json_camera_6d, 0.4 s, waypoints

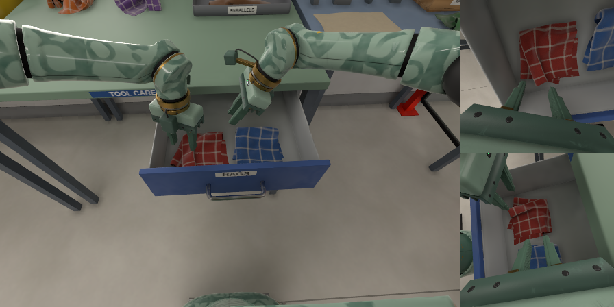R 9 -100 576, -49 51 71, -7 -83 55, 25. L -122 -29 566, -2 63 78, 93 29 -21, 46. Base. Head -3 56. Camera 1269, 0 -56 -83
{"right": {"position": [0.009, -0.100, 0.576], "rotation": [-0.869, -0.222, -0.442, -0.068, -0.832, 0.551], "gripper": 0.025}, "left": {"position": [-0.122, -0.029, 0.566], "rotation": [0.363, -0.718, 0.594, 0.932, 0.294, -0.213], "gripper": 0.046}, "base": [0.000, 0.000, 0.000], "head": [-0.053, 0.979]}

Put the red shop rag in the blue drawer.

{"right": {"position": [0.009, -0.100, 0.576], "rotation": [-0.869, -0.222, -0.442, -0.068, -0.832, 0.551], "gripper": 0.025}, "left": {"position": [-0.115, 0.012, 0.581], "rotation": [-0.062, -0.722, 0.690, 0.989, 0.047, 0.138], "gripper": 0.046}, "base": [0.000, 0.000, 0.000], "head": [-0.053, 0.978]}
